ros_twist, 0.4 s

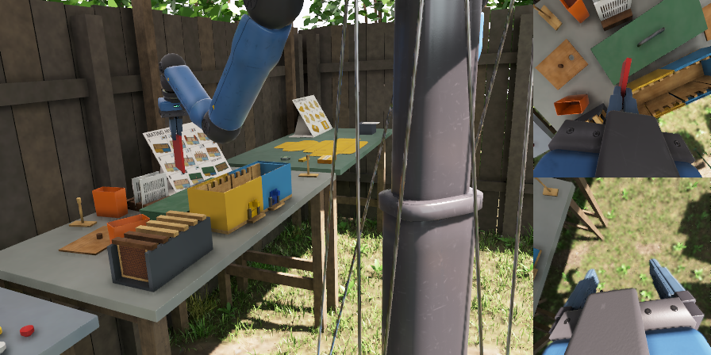R 446 -434 305, 51 -17 -85, -31 -95 0, 94. L 654 364 306, 28 3 -96, 7 -100 -1, 7. Base. Camera -750 509 505, 92 -29 -25, -31 -95 -6

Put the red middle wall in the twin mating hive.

right_twist: {linear: {x: 0.000, y: 0.000, z: 0.000}, angular: {x: 0.00, y: 0.00, z: 0.00}}
right_gripper: {position: 0.094}
left_twist: {linear: {x: 0.000, y: 0.000, z: 0.000}, angular: {x: 0.00, y: 0.00, z: 0.00}}
left_gripper: {position: 0.000}
cmd_vel: {linear: {x: -0.022, y: -0.012}, angular: {z: 0.026}}
